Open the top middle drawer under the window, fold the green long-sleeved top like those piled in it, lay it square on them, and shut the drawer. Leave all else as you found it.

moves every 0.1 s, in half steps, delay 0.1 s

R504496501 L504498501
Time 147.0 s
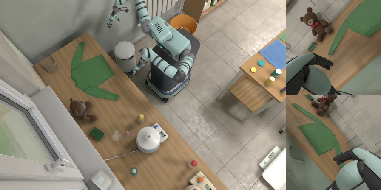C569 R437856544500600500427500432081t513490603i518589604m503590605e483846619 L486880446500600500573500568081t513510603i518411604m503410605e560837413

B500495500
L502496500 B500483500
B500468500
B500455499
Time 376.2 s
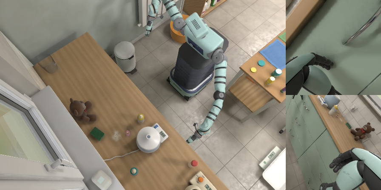C569 R509872532500600500456500410036t513515604i517564605m503564606e541847622 L583950316472593476571537559081t513510603i518412604m503412606e647902402

hold
Lm500496499
Li499498499
L501498504m500495499
L508496510
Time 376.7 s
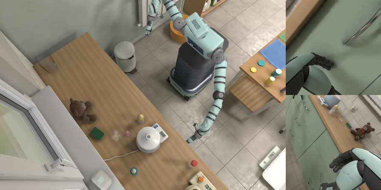C569 R509872532500600500456500410036t513515604i517564605m503564606e540847622 L583950316472593475571538559081t513510603i518412604m504413606e647902402

L518496519500498500500i500498499m500495499
L525494523i500499500m500499500e553482494
L526492527502500500500i500500501m500501501e548478497
L533492533m500502501e554472498
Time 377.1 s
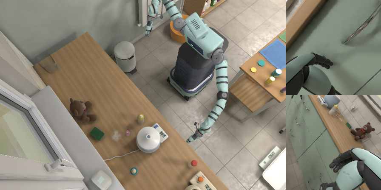C569 R509872532500600500456500410036t513515604i517564605m503564606e541847622 L587950319472593475571538560081t513510603i517409603m504408605e659898401

L542492541
L548488548502500499500
L553482554503500497500
L552476556503502497500
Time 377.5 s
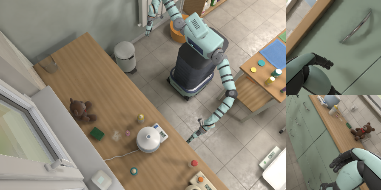C569 R509872532500600500456500410036t513515604i517564605m503564606e541847622 L597948328473593476571536561081t513510603i517412605m504410606e673885402

L549472555505502497500e534420512
Re495498497 L542472549e518416512
Re497500497 L537470542503500497500e513430515
L536472539e520448519
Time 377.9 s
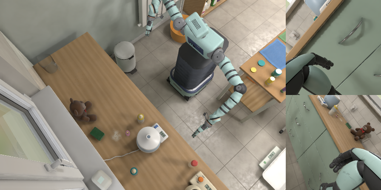C569 R509872532500600500456500410036t513515604i517564605m503564606e541847622 L607944339474594478571534561081t513510603i517412605m504410606e679868405

L532470537503500497500e526460521
L530468536e527466523
L525472533e524476520
L512484519502502499500
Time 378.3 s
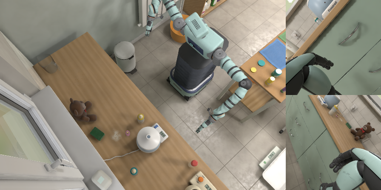C569 R509872532500600500456500410036t513515604i517564605m503564606e541847622 L614938346476595479572532562081t513510603i517412605m504410606e686861411

hold
L502496500500500498500
hold
hold
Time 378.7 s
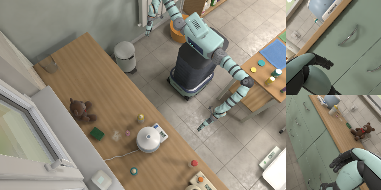C569 R509872532500600500456500410036t513515604i517564605m503564606e541847622 L615938347476595480572531562081t513510603i517412605m504410606e687861411

hold
hold
L499496504
hold
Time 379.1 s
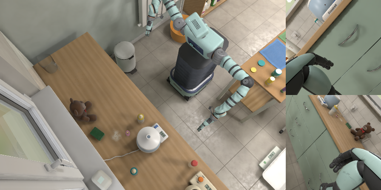C569 R509872532500600500456500410036t513515604i517564605m503564606e541847622 L615937348477595480572531562081t513510603i517412605m504410606e687860411

hold
hold
hold
hold
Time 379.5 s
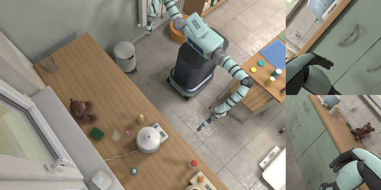C569 R509872532500600500456500410036t513515604i517564605m503564606e541847622 L615938348477595480572531562081t513510603i517412605m504410606e687860411

hold
hold
hold
hold
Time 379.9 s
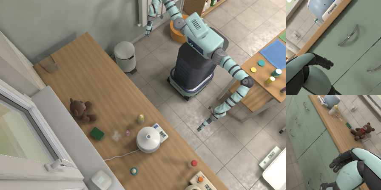C569 R509872532500600500456500410036t513515604i517564605m503564606e541847622 L615938348477595480572531562081t513510603i517412605m504410606e687860411

done
